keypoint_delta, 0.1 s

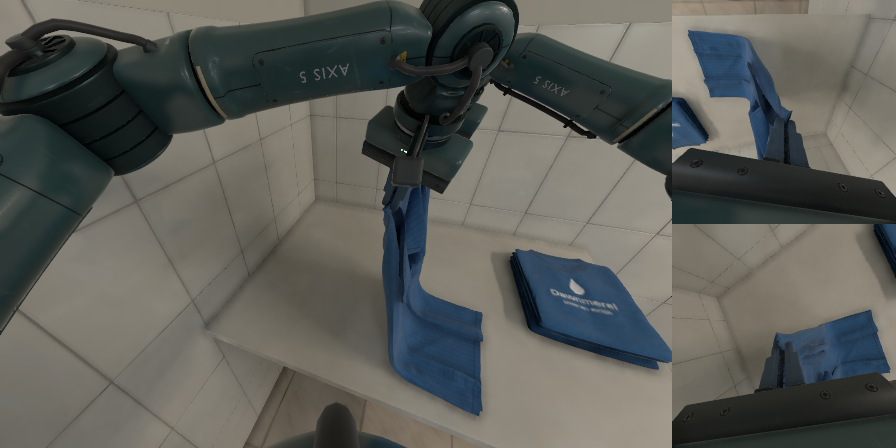R 197 180 504, -1 90 44, 82 26 -51, 5. L 87 184 317, -5 93 36, -81 -25 52, 3. Base. Head 0 36. Camera 1445, 0 59 81, 100 0 0

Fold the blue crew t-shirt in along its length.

R500493498498498505504502499 L494493502496497505502501499 B500500500 E501500
